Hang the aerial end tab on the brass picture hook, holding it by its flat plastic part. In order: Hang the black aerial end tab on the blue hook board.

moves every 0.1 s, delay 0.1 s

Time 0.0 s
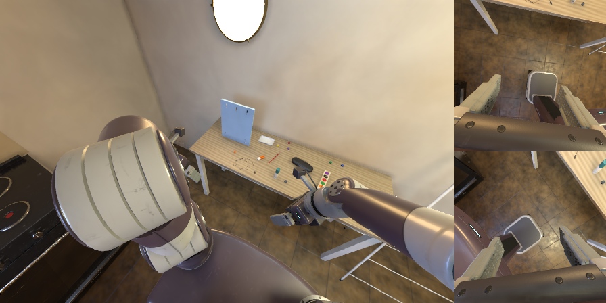C549 R546636300474594524581507558094e556539231 L463629333522595521584493446094e478539269

hold
B504499500
B513495500
R502500501 B525490500
L505500504 B537486499
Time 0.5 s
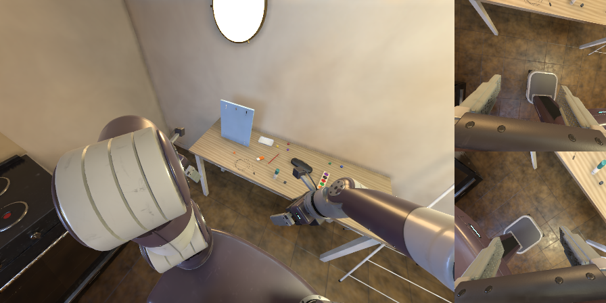C548 R547636300475594525581506558094e558539233 L464629334523595522584492446094e481539271

B547482499
R505501504 B553479499
B556478499
B557479499
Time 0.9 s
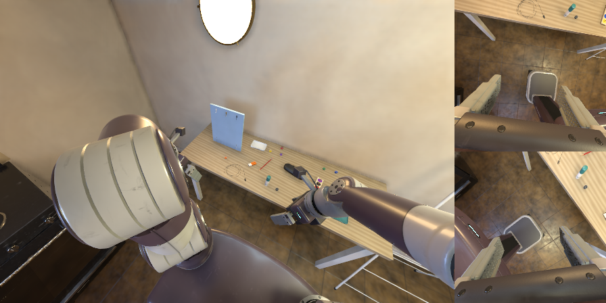C549 R546636300474594524581507558094e556539231 L463629333522595521584493446094e478539269

B553480500
B547482500
B538485499
B527490499
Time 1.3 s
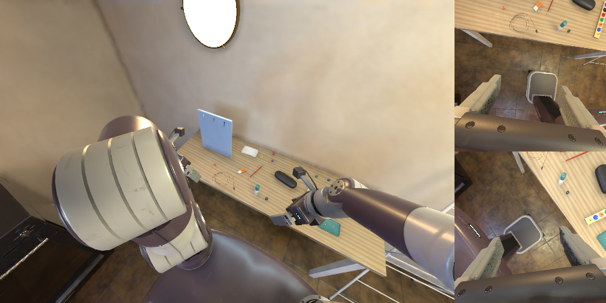C549 R545637299474594524581508558094e554539230 L463629333522595521584493446094e477539268

B515494500
hold
hold
hold
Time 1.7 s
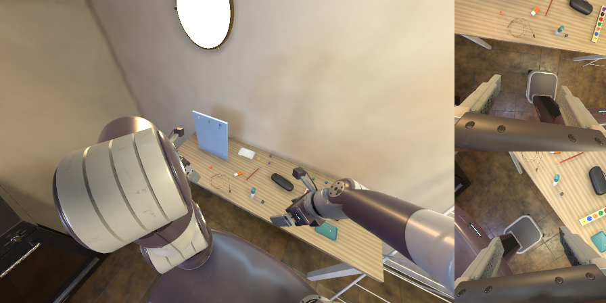C549 R546636299474594524581507558094e555539230 L463629333522595522584493446094e478539269

hold
hold
hold
hold
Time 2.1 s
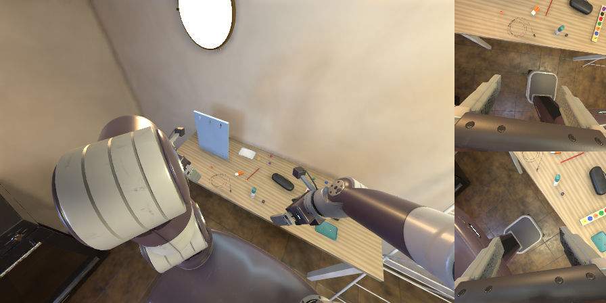C549 R546636300474594524581507558094e556539231 L463629333522595521584493446094e478539269

hold
hold
hold
L505506505501505502460
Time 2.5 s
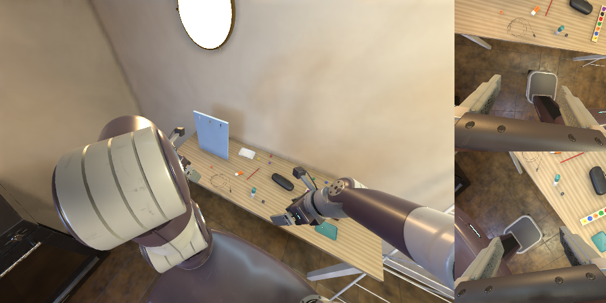C548 R546636300474594524581507558094e556539231 L463629333522595521584493446094e479539269

L510514510503510504460
L513519513504514505460
L514521515504516505476
L514521515505517505500
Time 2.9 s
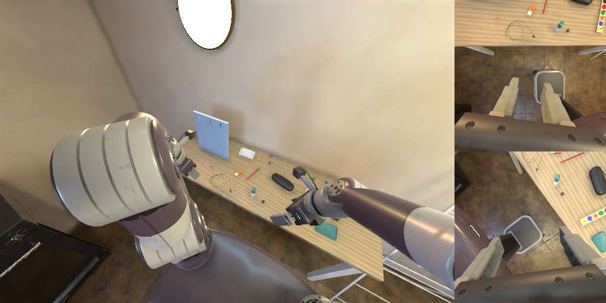C549 R546636300474594524581507558094e556539231 L468637339520596522572501430030e474539276

L514522515505517506500
L514522515505517506500
L515522514505517506500
L514522514504517506500
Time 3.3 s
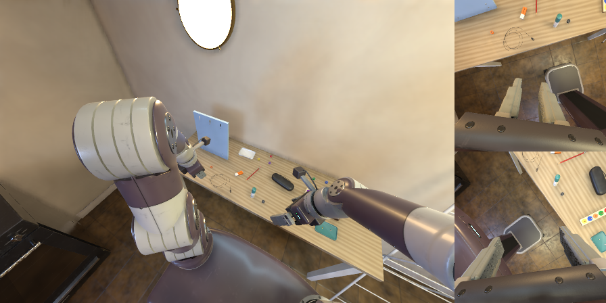C549 R546636300475594524581507558094e556539231 L475648347517596523548513413030e472540288

L513522514504517506500
L513522514504517506500
L513522513504517506500
L512522513504517506500
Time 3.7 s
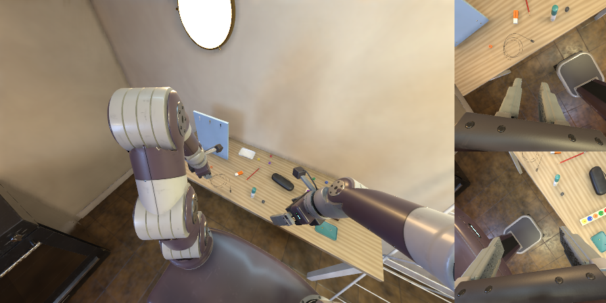C549 R546636300475594524581507558094e556539231 L480658352514596524526520405030e473544301

L512522513504517506500
L512522513504517506500
L512522512504517506500
L512522511503518506500
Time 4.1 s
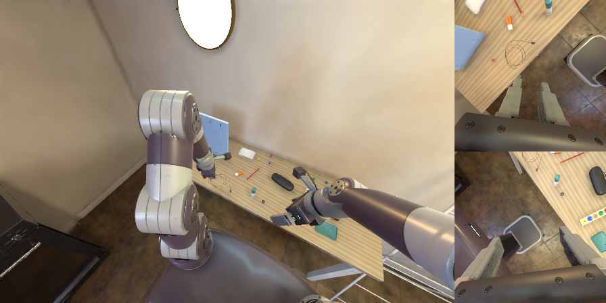C549 R546636300475594524581507558094e556539231 L485668358512596526499526403030e476552311

L512522511503518506500
L511522512503517506500
L511522512503517506500
L511523511503517507500
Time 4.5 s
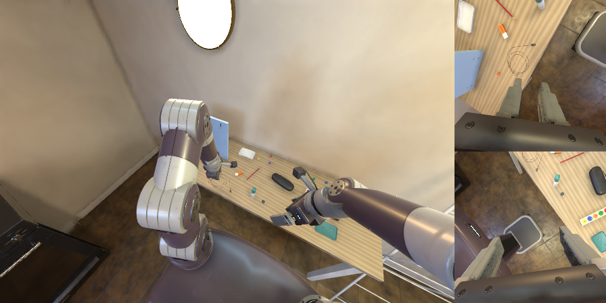C549 R546636300475594524581507558094e556539231 L490679364509596526472528408030e480561318

L510523510503517507500
L510523510503517506500
L510523510503517506500
L509523509502518507500
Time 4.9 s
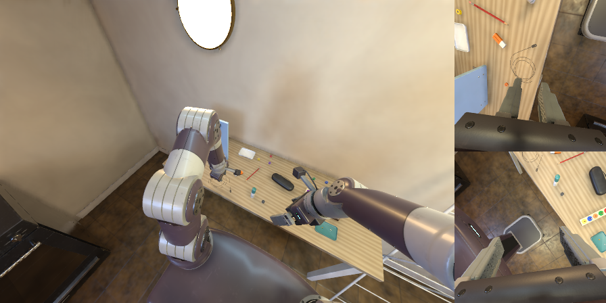C549 R546636300474594524581507558094e556539231 L494689369506596528447527420030e484571325

L509523509502518507500
L509523509503517506500
L508524508502517506500
L507524507502517507500
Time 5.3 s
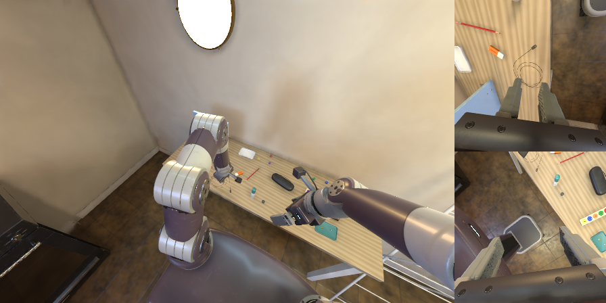C549 R546636300474594524581507558094e556539231 L498700373504596529425522437030e489580333

L507524507502517507500
L507524507502517507500
L506525506502517507500
L505525505501517507500
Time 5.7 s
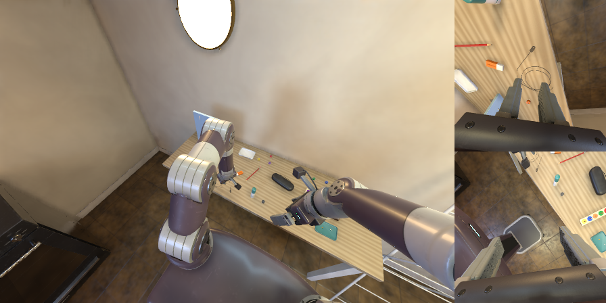C549 R546636299474594524581507558094e556539231 L500712376501595531410514459030e494591340

L505525505501518507500
L504525504501517508500
L503525503501516507500
L502520502501514506500
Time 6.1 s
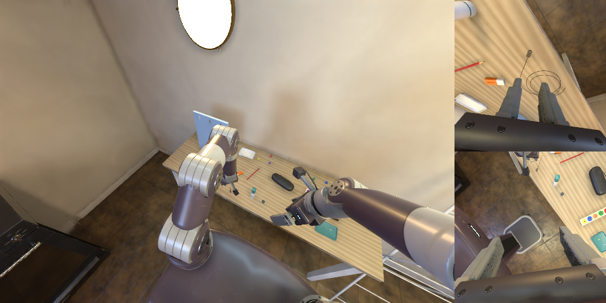C549 R546636299474594524581507558094e556539231 L502725378498595532401503486030e498602344

L502513501501510504500
L501507499500505502500
hold
hold
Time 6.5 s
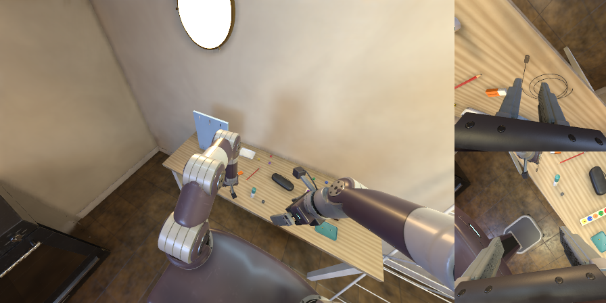C549 R546636299474594524581507558094e556539231 L503728379498595532400500492030e499606346

hold
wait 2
L500498499
hold
hold
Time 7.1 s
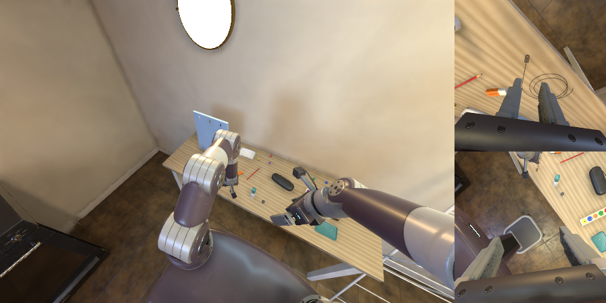C549 R546636300474594524581507558094e556539231 L503727379498595532400500492030e499605346

hold
L502512502
L505525505501500500500
L506531505501501500500
L506528505
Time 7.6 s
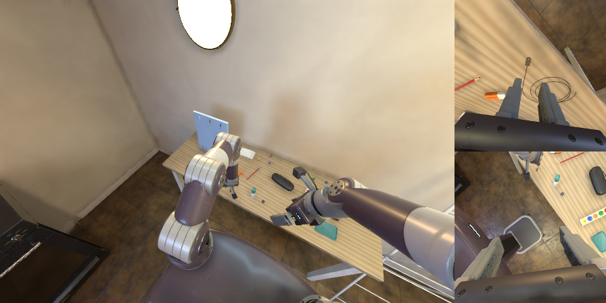C549 R546636300474594524581507558094e556539231 L504735380498595532400500492030e501615347

L503516503
L501504500
hold
hold
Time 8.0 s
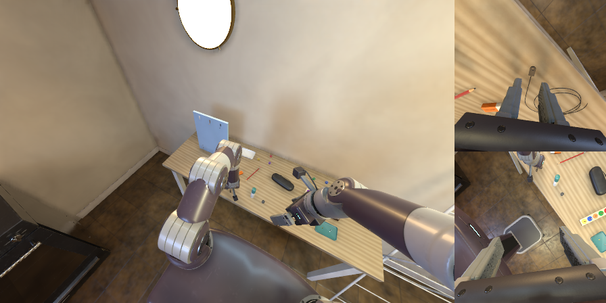C549 R546636299474594524581507558094e556539231 L506741381498594533400500493030e501619347

hold
L500502500
L500504499
L500505498500501500500
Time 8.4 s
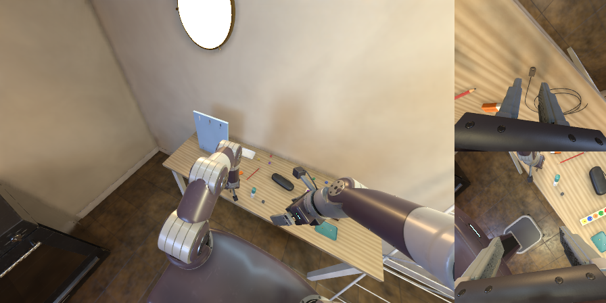C549 R546636300474594524581507558094e556539231 L506742382498594533400500493030e501620347

L501505498
L501504499
L500503499
L500503498
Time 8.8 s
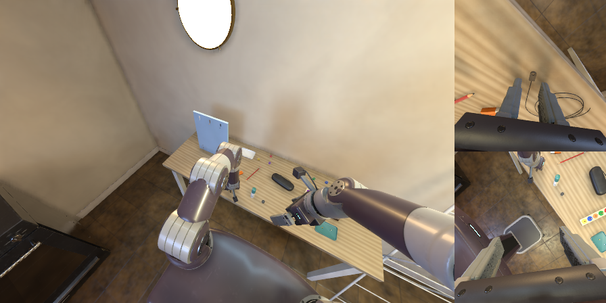C549 R546636299474594524581507558094e556539231 L506744381498594533400500494030e501623347

L500502499
L500501499
hold
L500500499
